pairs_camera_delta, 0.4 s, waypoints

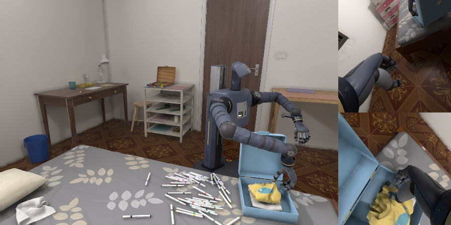R 609 391 1154, -47 76 46, 83 55 -5, 31, tips 15 24 124, 21 70 125, 4 70 125, -12 71 121, -27 73 109. L 939 207 1509, -1 98 19, 2 -19 98, 34, tips 15 -23 124, 21 -71 125, 4 -72 125, -13 -72 122, -28 -74 109. Base. Camera 791, 0 -96 -28

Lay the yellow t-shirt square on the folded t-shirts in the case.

R: position x=+9 y=-31 z=-12 rotation rx=-1.5 ry=+2.1 rz=-4.1 grip=+1 thumb thumb_x=+0 thumb_y=+0 thumb_z=+0 index index_x=+0 index_y=+1 index_z=+0 middle middle_x=+0 middle_y=+0 middle_z=+0 ring ring_x=+0 ring_y=+0 ring_z=+0 little little_x=+0 little_y=+0 little_z=+0 | L: position x=+0 y=+0 z=+0 grip=-1 thumb thumb_x=+0 thumb_y=-1 thumb_z=+0 middle middle_x=+0 middle_y=+0 middle_z=-1 little little_x=+0 little_y=+0 little_z=+0 | base forward=+0 left=+0 turn_left=+0.0
